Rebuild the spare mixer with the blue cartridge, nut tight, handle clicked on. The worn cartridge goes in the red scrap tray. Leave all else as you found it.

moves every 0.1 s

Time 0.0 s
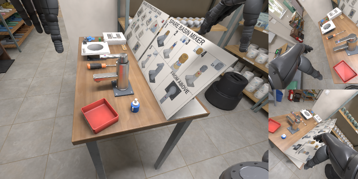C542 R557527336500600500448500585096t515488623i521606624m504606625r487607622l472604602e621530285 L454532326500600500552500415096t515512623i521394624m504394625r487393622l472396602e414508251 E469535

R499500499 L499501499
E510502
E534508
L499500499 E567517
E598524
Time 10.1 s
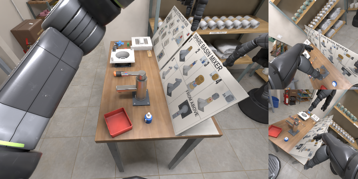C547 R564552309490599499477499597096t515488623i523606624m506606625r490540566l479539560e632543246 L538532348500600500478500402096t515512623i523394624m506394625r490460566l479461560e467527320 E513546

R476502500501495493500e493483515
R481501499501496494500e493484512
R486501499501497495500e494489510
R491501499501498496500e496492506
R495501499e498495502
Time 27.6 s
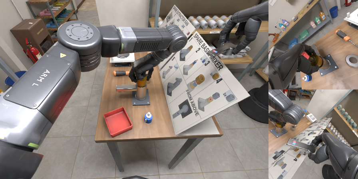C547 R574553345500600500471500596026t515525624i524569626m506564625r490543556l478542551e622537264 L505601361500600500600500507041t515482624i525427625m506426626r490457556l478458551e464542324 E513546

Lt503471492i497516496m500516495
Lt501486498i498508499m500508498
Lt500501500i501500500m500501500e501495499
Li500499500m500499500
Lt500501500i500498500m500498500e502492498
Re500500500 L500500499500515500500t500501500i500498500m500498500e497481497
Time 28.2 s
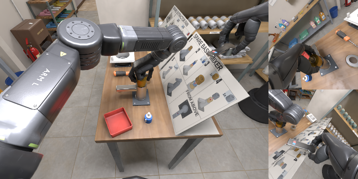C547 R574553345500600500471500596026t515525624i524569626m506564625r490543556l478542551e622537264 L505601361500600500600500504046t515485625i525424626m506424626r490457556l478458551e465540324 E513546

L499500499500539500500t500502500i500497500m500497500e483474499
L498500499500554500500t500507499i500491499m500492499r500502503l500500502
L498501499500558500500t500505500i499492500m500493499r500502506l501502505
L499500499500559500500t500503500i499496500m500496499r500501504l500502503
L499500499500559500500r500501507l501502505
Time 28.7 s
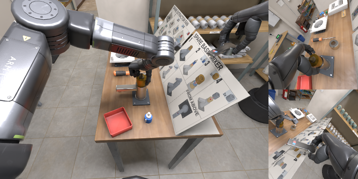C547 R574553345500600500471500596026t515525624i524569626m506564625r490543556l478542551e622537264 L505601361500600500555500417059t515490624i524416626m506416625r490459560l478460555e449529324 E513546

Rm500490495 L499500499500559500500t500499500m500501500l500500503e447492496
L499501498499558499500
L499500498499556499500r500500502l500500502e451504493
L499500499500552499500l501501502
L499500500501547499500e465507492
